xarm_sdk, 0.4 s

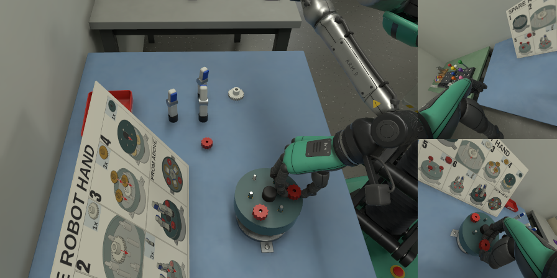R 495 -137 108, -1 0 -100, 55 -83 0, 19, tips 15 28 124, 24 62 126, 6 62 126, -10 40 66, -21 39 59. L 543 178 241, 0 0 -100, -100 0 0, 96, tips 15 12 123, 21 -106 124, 4 -106 125, -12 -107 122, -28 -104 102. Base. Camera 849 9 686, -42 -46 -78, -75 66 2
right.set_servo_cartesian([494.5, -137.4, 107.7, -179.9, 0.5, 33.4])
right.set_gripper_position(170)
right.move_thumb(15.4, 27.8, 124.1)
right.move_index(23.9, 62.3, 126.0)
right.move_middle(6.2, 61.7, 125.9)
right.move_ring(-9.8, 40.0, 65.9)
right.move_little(-21.1, 39.5, 59.3)
left.set_servo_cartesian([542.6, 177.8, 241.4, 179.9, 0.0, -90.0])
left.set_gripper_position(850)
left.move_thumb(15.1, 12.0, 123.1)
left.move_index(21.1, -105.7, 124.2)
left.move_middle(4.0, -106.2, 125.3)
left.move_ring(-12.5, -106.9, 121.5)
left.move_little(-28.1, -104.4, 102.2)
base.move(0.0, 0.0, 0.0)

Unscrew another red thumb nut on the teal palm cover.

right.set_servo_cartesian([494.5, -136.9, 107.7, -179.7, 0.1, 85.6])
right.set_gripper_position(16)
right.move_thumb(17.2, 51.5, 116.2)
right.move_index(21.9, 47.6, 120.9)
right.move_middle(5.2, 49.9, 119.9)
right.move_ring(-9.8, 40.0, 60.4)
right.move_little(-20.2, 39.5, 55.9)
left.set_servo_cartesian([542.4, 177.8, 241.6, 180.0, 0.0, -90.0])
base.move(0.0, 0.1, 0.0)
